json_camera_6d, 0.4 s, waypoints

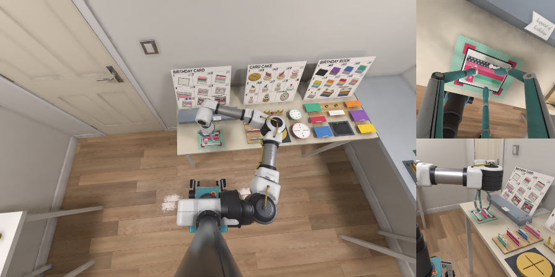R 14 -13 1011, 13 35 93, 99 1 -14, 52, tips 0 -34 200, 28 16 199, -28 16 199. Base. Camera 985, 0 -36 -93
{"arm": {"position": [0.014, -0.013, 1.011], "rotation": [0.061, -0.936, 0.348, 0.990, 0.011, -0.143], "gripper": 0.052, "thumb": [0.000, -0.034, 0.200], "index": [0.028, 0.016, 0.199], "middle": [-0.028, 0.016, 0.199]}, "base": [0.000, 0.000, 0.000]}

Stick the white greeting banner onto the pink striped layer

{"arm": {"position": [0.037, -0.081, 1.005], "rotation": [0.638, -0.729, 0.248, 0.766, 0.570, -0.296], "gripper": 0.053, "thumb": [0.000, -0.033, 0.200], "index": [0.028, 0.016, 0.199], "middle": [-0.027, 0.016, 0.199]}, "base": [0.000, 0.000, 0.000]}
